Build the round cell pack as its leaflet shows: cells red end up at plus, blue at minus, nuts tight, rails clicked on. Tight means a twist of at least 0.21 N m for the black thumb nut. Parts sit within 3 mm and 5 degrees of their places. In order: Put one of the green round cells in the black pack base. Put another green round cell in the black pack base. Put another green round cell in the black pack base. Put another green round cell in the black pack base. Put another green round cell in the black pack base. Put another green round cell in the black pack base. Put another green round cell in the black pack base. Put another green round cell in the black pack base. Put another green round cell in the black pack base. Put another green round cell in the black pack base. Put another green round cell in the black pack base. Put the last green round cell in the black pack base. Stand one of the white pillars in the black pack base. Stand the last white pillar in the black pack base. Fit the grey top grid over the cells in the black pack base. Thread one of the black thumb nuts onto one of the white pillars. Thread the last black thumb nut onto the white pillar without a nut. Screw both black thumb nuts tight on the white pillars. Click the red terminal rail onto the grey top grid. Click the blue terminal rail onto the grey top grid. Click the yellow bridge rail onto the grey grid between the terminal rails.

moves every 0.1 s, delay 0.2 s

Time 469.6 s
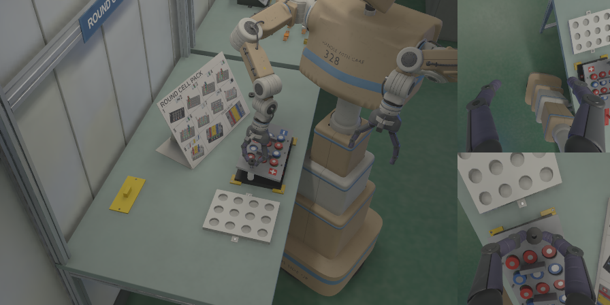C545 R521815552485597481421500561022t500481645i500520646e515717608 L610759509484597482412494548116t500567646i500435647e672676511

R500504501
R500504501
R500504501
R500504502
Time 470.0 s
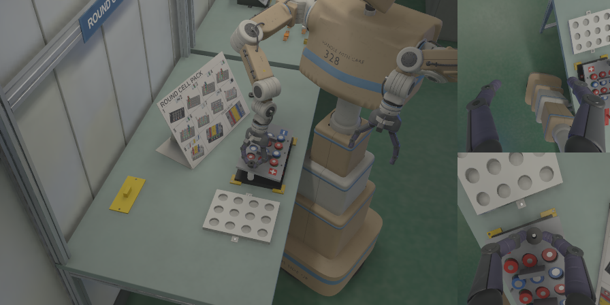C545 R521818552485597481421500561022t500481645i500520646e515719607 L610759509484597482412494548116t500567646i500435647e672676511

R500503502
R500499501
hold
hold
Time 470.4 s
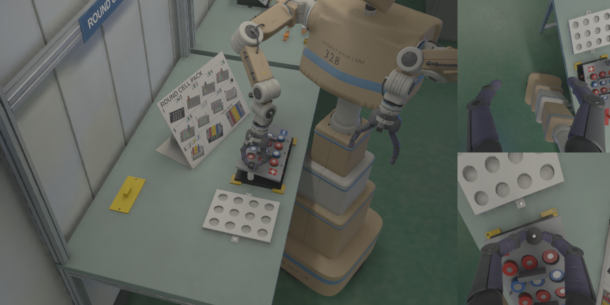C545 R521819552485597481421500561022t500481645i500520646e515719607 L610759509484597482412494548116t500567646i500435647e672676511

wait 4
R500499500504500497500
R499499500509500493500
R499499499512500491500t500514495i500478491
R498499500512502490500
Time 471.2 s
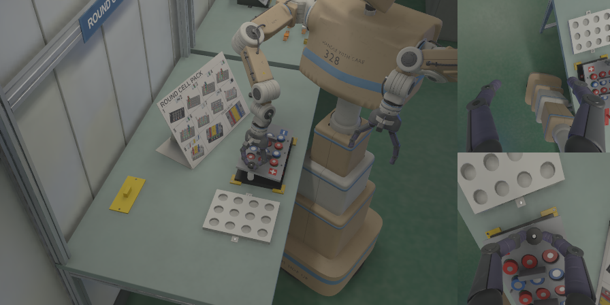C545 R521819552490599488421500561022t500481645i500520646e517720606 L610759509484597482412494548116t500567646i500435647e672676511

R499499500507518492500
R500499501503540497500
R500499501501552500500
R500499501500555500500
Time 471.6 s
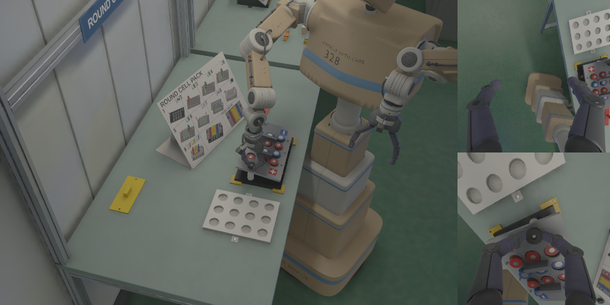C545 R521819552500600500450500586022t500481645i500520646e524724601 L610759509484597482412494548116t500567646i500435647e672676511

R501499501499554500500
R501500502499554500500
R501499502500554500500
R501499501500555500500
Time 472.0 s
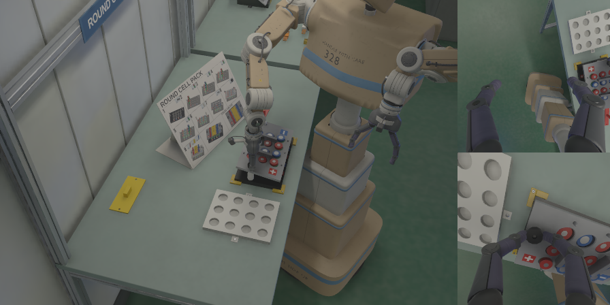C545 R521819552500600500527500596022t500482645i500520646e523728602 L610759509484597482412494548116t500567646i500435647e672676511

R501499501500555500500
R501499501499555500500
R501499501499554500500
R501499501499554500500
